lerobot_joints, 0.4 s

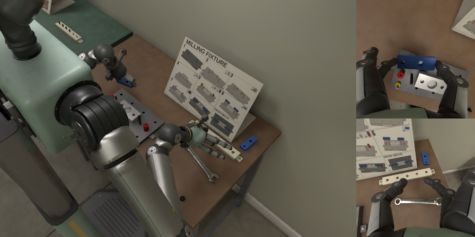R joints -12 54 -42 136 51 -61 112, 450 -291 172, 75 -14 -64, -15 -99 5, 36, tips 0 -28 145, 23 103 129, 0 26 147, -23 103 129. L joints -13 2 -4 129 -29 -99 138, 421 198 127, 31 7 -95, 27 -96 2, 80, tips 0 51 145, 23 -83 143, 0 -46 147, -23 -83 143. Torso joints 935. Base. Camera -94 -662 1158, 42 42 -81, 71 -71 0
{"right_j1.pos": -12.4, "right_j2.pos": 53.8, "right_j3.pos": -42.4, "right_j4.pos": 135.6, "right_j5.pos": 50.6, "right_j6.pos": -61.0, "right_j7.pos": 112.3, "right_grip.pos": 28, "right_thumb_x.pos": 0.0, "right_thumb_y.pos": -27.6, "right_thumb_z.pos": 144.7, "right_index_x.pos": 23.0, "right_index_y.pos": 102.5, "right_index_z.pos": 129.3, "right_middle_x.pos": 0.0, "right_middle_y.pos": 25.7, "right_middle_z.pos": 146.7, "right_ring_x.pos": -23.0, "right_ring_y.pos": 102.6, "right_ring_z.pos": 128.9, "left_j1.pos": -13.1, "left_j2.pos": 2.0, "left_j3.pos": -3.7, "left_j4.pos": 129.2, "left_j5.pos": -28.6, "left_j6.pos": -98.9, "left_j7.pos": 137.8, "left_grip.pos": 63, "left_thumb_x.pos": 0.0, "left_thumb_y.pos": 51.3, "left_thumb_z.pos": 144.8, "left_index_x.pos": 23.0, "left_index_y.pos": -83.0, "left_index_z.pos": 142.8, "left_middle_x.pos": 0.0, "left_middle_y.pos": -46.2, "left_middle_z.pos": 146.7, "left_ring_x.pos": -23.0, "left_ring_y.pos": -82.9, "left_ring_z.pos": 143.1, "t1.pos": 934.6, "forward.pos": 0.0, "left.pos": 0.0, "turn_left.pos": 0.0}

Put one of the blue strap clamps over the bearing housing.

{"right_j1.pos": -12.2, "right_j2.pos": 53.7, "right_j3.pos": -42.4, "right_j4.pos": 135.4, "right_j5.pos": 50.3, "right_j6.pos": -61.1, "right_j7.pos": 112.5, "right_grip.pos": 28, "right_thumb_x.pos": 0.0, "right_thumb_y.pos": -28.5, "right_thumb_z.pos": 144.6, "right_index_x.pos": 23.0, "right_index_y.pos": 102.5, "right_index_z.pos": 129.4, "right_middle_x.pos": 0.0, "right_middle_y.pos": 25.7, "right_middle_z.pos": 146.6, "right_ring_x.pos": -23.0, "right_ring_y.pos": 102.7, "right_ring_z.pos": 128.9, "left_j1.pos": -24.7, "left_j2.pos": -4.0, "left_j3.pos": 0.2, "left_j4.pos": 137.9, "left_j5.pos": -30.3, "left_j6.pos": -98.8, "left_j7.pos": 119.1, "left_grip.pos": 51, "left_thumb_x.pos": 0.0, "left_thumb_y.pos": 45.1, "left_thumb_z.pos": 144.9, "left_index_x.pos": 23.0, "left_index_y.pos": -82.6, "left_index_z.pos": 143.0, "left_middle_x.pos": 0.0, "left_middle_y.pos": -37.2, "left_middle_z.pos": 146.5, "left_ring_x.pos": -23.0, "left_ring_y.pos": -82.9, "left_ring_z.pos": 143.1, "t1.pos": 934.7, "forward.pos": 0.1, "left.pos": -0.1, "turn_left.pos": 0.0}
